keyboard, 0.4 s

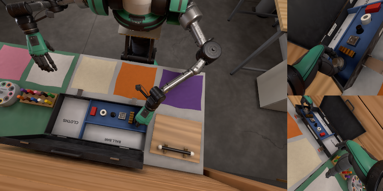R -443 627 425, 0 100 0, 27 0 -96, 96, tips 15 -12 123, 21 106 124, 4 106 125, -13 107 122, -28 104 102. L -2 822 163, 1 100 -1, 62 0 79, 31, tips 16 -22 124, 23 -69 126, 5 -68 125, -10 -43 55, -22 -42 51. Base. Camera 1687, 1 94 35, 100 -1 0

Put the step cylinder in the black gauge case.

L> f8 x15
